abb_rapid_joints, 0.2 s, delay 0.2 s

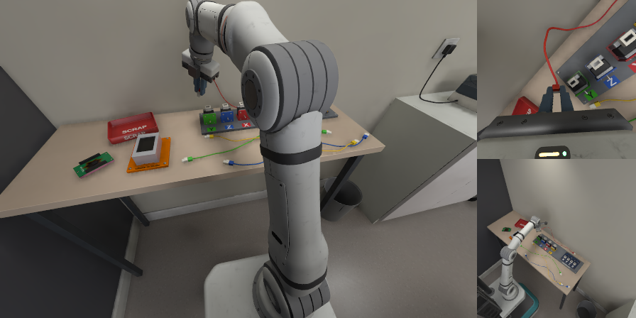R joints -13 17 73 5 69 51, 642 159 131, 31 17 -94, -56 -76 -32, 13. Torso joints 226. Base. Head -10 45. Camera 4 135 400, 70 -13 -71, -18 -98 0
MoveAbsJ [-13.5,17.4,73.1,5.4,69.4,50.5], vmax, fine, tool0;
g_MoveTo 13.1;
Set_torso [225.7];
Set_base [0.0,0.0,0.0];
Set_head [-10.5,45.0];

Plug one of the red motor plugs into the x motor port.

MoveAbsJ [-10.9,9.7,85.5,-0.8,55.6,36.0], vmax, fine, tool0;
g_MoveTo 0.0;
